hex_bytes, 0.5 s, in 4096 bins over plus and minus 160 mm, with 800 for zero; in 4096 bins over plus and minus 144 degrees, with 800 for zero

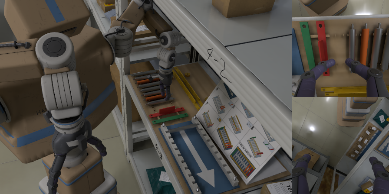R -153 593 451, 0 100 0, 67 0 74, 126, tips 0 -74 146, 0 74 147. L 93 964 1173, 0 100 0, -32 0 95, 21, tips 0 19 146, 0 -19 146. Base. Camera 1046, 0 64 77, 100 0 0

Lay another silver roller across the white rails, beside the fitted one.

7FA80280380080080000080080080080080080082198C8A4800800800D46800800800800800800800800800
